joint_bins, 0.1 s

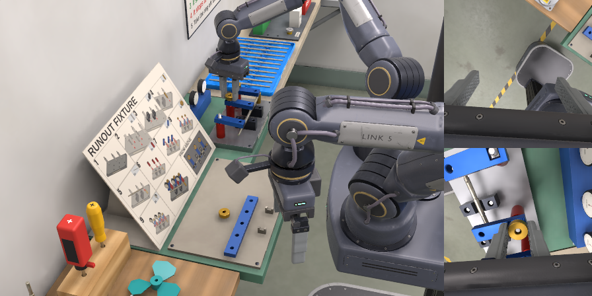R joints 39 46 46 86 -56 69 -54, 520 -307 901, 0 0 -100, 98 -22 0, 27. L joints -23 -31 -33 110 -36 93 16, 210 414 1110, 0 0 -100, 42 -91 0, 110. Torso joints 516. Base. Camera 102 1078 1775, 25 -76 -59, -96 -28 -4

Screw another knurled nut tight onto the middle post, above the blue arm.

123 125 119 128 134 124 169 0 128 128 128 128 128 128 128 255 128 128 128 128
